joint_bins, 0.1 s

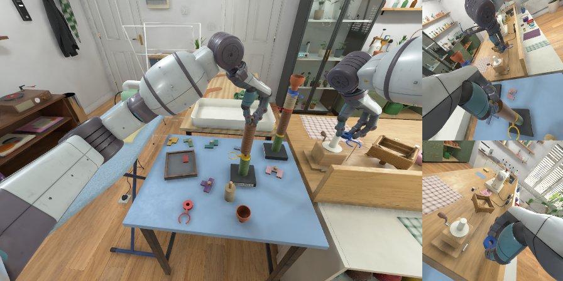R joints 139 33 -120 81 -102 93 -62, 871 -306 1028, -1 0 -100, 26 -97 0, 30, tips 22 32 153, 34 83 155, 9 81 154. L joints 98 33 -51 99 72 -83 5, 775 45 1081, -1 1 -100, -64 77 2, 2, tips 22 -42 153, 33 -65 154, 8 -66 154. Torso joints 424. Head 18 38. Camera 224 26 1389, 75 24 -61, 31 -95 0

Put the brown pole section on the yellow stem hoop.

128 128 128 128 128 128 128 31 128 128 128 128 128 128 128 128 128 128 128 128 128 128 128 127 0 128 128 128 128 128 128 128 128 128 128 128 128
